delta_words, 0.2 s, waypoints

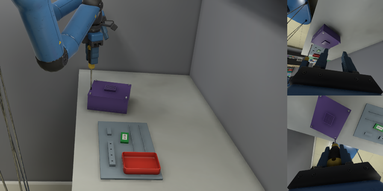R -154 502 1474, 3 99 10, 55 7 -83, 31. L -146 485 1743, 42 80 -44, 81 -11 58, 44. Base. Camera 735, 4 40 92, 99 -11 0

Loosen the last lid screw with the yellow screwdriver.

R up 5 near 3 tipaway 1 cw 29 tipleft 3 close 31 L up 1 near 1 B500500500
